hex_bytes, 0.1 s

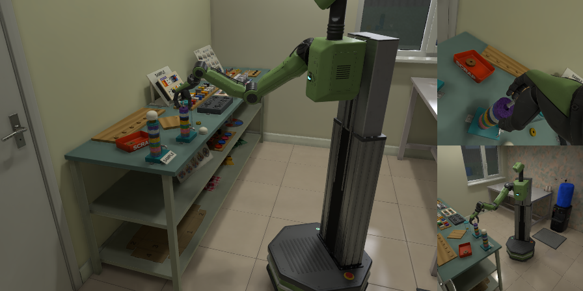R -194 551 1702, 0 100 0, -87 0 49, 52, tips 16 11 124, 24 78 125, 6 78 126, -11 43 56. Base. Camera 741, -1 42 91, 100 2 0

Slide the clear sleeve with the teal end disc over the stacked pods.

7E180E74780180881934A80081B8018008008008008008008007F1811800800800
